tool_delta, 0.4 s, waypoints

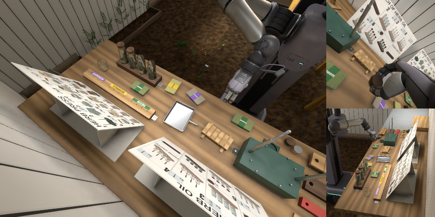R 270 519 339, 0 100 -1, -72 0 -70, 28, tips 13 19 104, 20 59 105, 5 60 105, -9 36 47. Base. Camera 652, 0 87 49, 100 0 0

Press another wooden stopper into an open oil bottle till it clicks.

R386528483500499513485t503527490i498487496m500487495r500500500 B500500500
